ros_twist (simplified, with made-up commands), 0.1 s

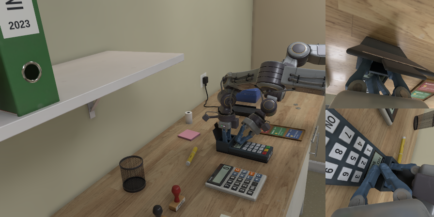R 434 149 48, 46 62 -64, 38 51 77, 0. L 485 151 43, 0 0 -100, 5 -100 0, 26. Base. Camera 103 1130 603, 54 -76 -36, -83 -55 -8

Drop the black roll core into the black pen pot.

right_twist: {linear: {x: 0.000, y: 0.000, z: 0.000}, angular: {x: 0.00, y: 0.00, z: 0.00}}
right_gripper: {position: 0.001}
left_twist: {linear: {x: 0.004, y: 0.007, z: -0.021}, angular: {x: 0.00, y: -0.05, z: -1.44}}
left_gripper: {position: 0.026}
cmd_vel: {linear: {x: 0.000, y: 0.000}, angular: {z: 0.00}}
